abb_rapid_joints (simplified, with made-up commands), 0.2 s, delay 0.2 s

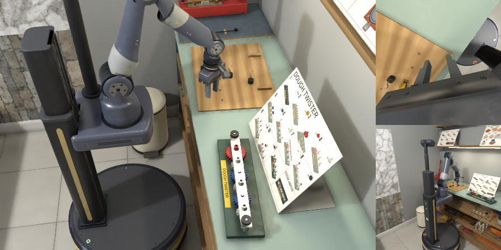R joints -7 27 107 0 46 54, 417 44 99, 0 0 -100, -73 -69 0, 37. Torso joints 503. Base. Camera 192 -1176 1162, 7 70 -71, 99 -12 -2
MoveAbsJ [-7.1,26.7,106.9,-0.3,46.4,53.9], v10, fine, tool0;
g_MoveTo 37.3;
Set_torso [502.7];
Set_base [0.0,0.0,0.0];

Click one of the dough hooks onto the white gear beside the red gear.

MoveAbsJ [-16.2,27.9,105.2,-0.2,46.6,45.5], v200, fine, tool0;
Set_base [0.0,0.1,0.0];
